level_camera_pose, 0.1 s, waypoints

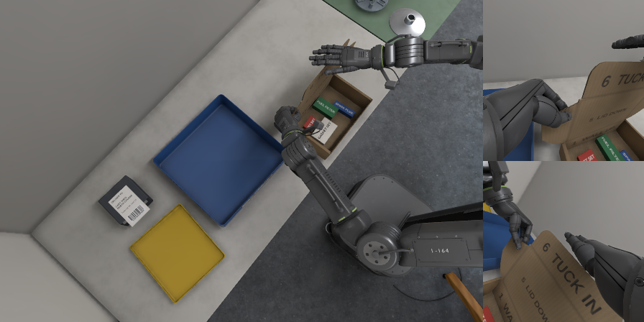R 273 872 501, -39 92 2, -90 -39 18, 24, tips 47 87 63, 23 120 81, 3 127 89, -15 122 82, -34 104 71. L 170 937 415, 48 67 57, 77 0 -64, 0, tips 13 -33 104, 14 -43 105, 3 -43 104, -11 -42 102, -24 -40 92. Base. Camera 1986, 1 96 26, 100 -1 0
R568718375461592502410461518024t500500500i500500500m500500500r500500500l500500500 L542734354548567557577500436000t500500500i500500500m500500500r500500500l500500500 B500500500

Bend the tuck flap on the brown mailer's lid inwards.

R573724373461592501409462518024t501500500i500501500m500503497 L543735354547567557577500436000t503475488i502515493m501506498r501504498l501501500 B500499501
